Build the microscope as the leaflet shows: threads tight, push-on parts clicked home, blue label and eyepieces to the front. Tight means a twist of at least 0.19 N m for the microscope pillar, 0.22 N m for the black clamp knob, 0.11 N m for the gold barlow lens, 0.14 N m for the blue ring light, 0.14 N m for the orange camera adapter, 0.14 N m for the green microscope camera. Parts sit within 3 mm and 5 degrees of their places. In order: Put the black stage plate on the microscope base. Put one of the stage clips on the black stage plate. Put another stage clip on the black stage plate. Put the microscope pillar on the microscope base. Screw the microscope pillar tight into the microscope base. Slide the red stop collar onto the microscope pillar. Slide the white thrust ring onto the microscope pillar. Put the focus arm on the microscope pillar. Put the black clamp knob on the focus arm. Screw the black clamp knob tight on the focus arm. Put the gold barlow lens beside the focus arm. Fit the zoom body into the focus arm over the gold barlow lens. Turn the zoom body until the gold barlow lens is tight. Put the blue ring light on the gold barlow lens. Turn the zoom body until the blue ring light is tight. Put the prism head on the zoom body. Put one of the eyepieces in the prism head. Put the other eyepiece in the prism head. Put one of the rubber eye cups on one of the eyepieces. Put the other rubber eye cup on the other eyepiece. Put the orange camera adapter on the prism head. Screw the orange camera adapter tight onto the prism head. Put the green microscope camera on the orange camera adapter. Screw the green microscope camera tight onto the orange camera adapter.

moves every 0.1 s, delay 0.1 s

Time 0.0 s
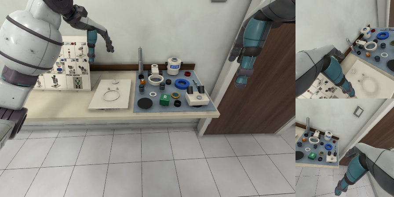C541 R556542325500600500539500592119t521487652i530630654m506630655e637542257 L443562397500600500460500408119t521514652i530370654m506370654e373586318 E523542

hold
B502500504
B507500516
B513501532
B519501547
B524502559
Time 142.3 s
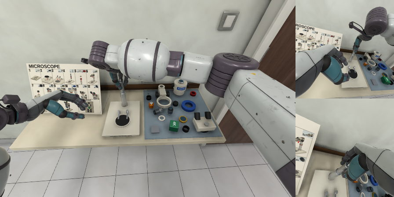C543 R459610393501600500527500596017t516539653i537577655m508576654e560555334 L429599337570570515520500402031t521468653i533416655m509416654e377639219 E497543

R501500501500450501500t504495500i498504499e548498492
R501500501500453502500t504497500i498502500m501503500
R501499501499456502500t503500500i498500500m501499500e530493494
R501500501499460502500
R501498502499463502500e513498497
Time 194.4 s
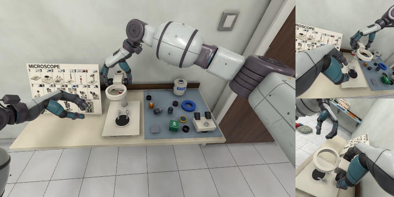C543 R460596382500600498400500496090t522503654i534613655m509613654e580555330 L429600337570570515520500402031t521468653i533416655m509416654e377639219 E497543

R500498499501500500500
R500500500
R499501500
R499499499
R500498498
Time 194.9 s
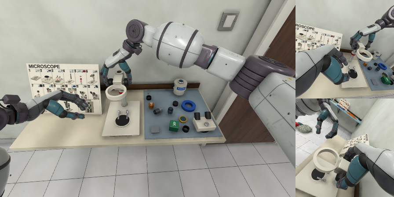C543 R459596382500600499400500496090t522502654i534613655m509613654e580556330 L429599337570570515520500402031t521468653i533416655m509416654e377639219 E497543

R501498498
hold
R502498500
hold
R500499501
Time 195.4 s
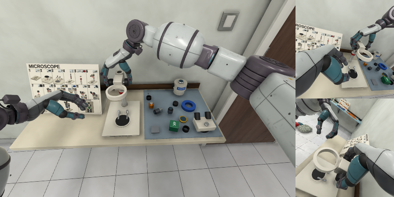C543 R460596382500600499400500496090t522502654i534613655m509613654e581556330 L429600337570570515520500402031t521468653i533416655m509416654e377639219 E497543

hold
hold
R499499499
R499501499
Re501498500
hold
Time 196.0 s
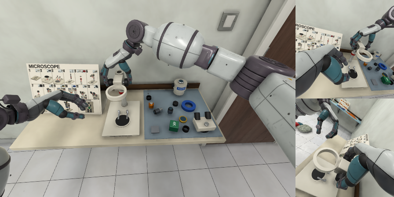C543 R460596382500600499400500496090t522502654i534613655m509613654e581556330 L429599337570570515520500402031t521468653i533416655m509416654e377639219 E497543

hold
hold
R500501500
R500502500
hold
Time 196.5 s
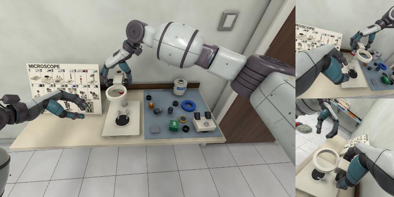C543 R460596382500600500400500496090t522502654i534612655m509613654e581555330 L429599337570570515520500402031t521468653i533416655m509416654e377638219 E497543

hold
R500499499
R499497498
R499497498
R499497498
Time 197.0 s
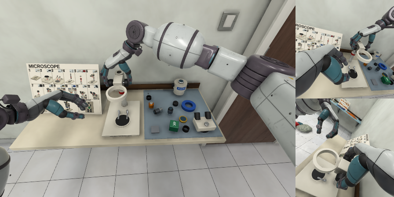C543 R460596381500600500400500496090t522502654i534612655m509613654e581555330 L429599337570570515520500402031t521468653i533416655m509416654e377638219 E497543

hold
hold
hold
R500496500498500500500
R499494500496500500500
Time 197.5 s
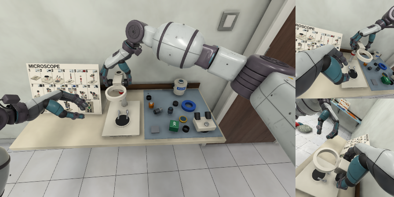C543 R459596381500600499400500496090t522502654i534612655m509613654e581555330 L429599337570570515520500402031t521468653i533416655m509416654e377638219 E497543

R499497500
R499500499
R500501499
R501499498
hold
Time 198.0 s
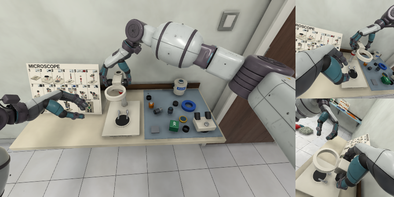C543 R459596380500600496400500496090t522502654i534612655m509613654e580555330 L429599337570570515520500402031t521468653i533416655m509416654e377638219 E497543

R502499500
hold
R501499502
hold
R499499501
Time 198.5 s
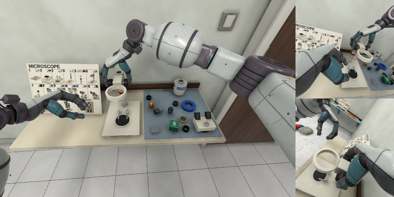C543 R460596381500600496400500496090t522502654i534612655m509613654e580556330 L429599337570570515520500402031t521468653i533416655m509416654e377638219 E497543

R499498500
R499499499
R500499498
R500500498
R500500499
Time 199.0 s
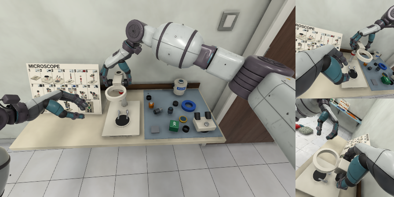C543 R459596381500600496400500496090t522502653i534612655m509613654e580556330 L429599337570570515520500402031t521468653i533416655m509416654e377638219 E497543

hold
hold
R500500499
R500501499
hold
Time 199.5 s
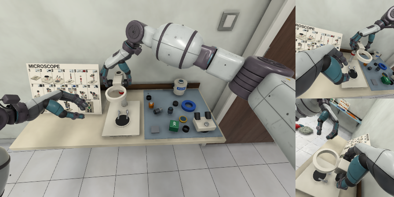C543 R459597381500600496400500496090t522502653i534612655m509613654e580556330 L429599337570570515520500402031t521468653i533416655m509416654e377638219 E497543

Rt502533499i499484500m499483499
R500499500
hold
hold
R500499501497500500500
R500498501496500500500
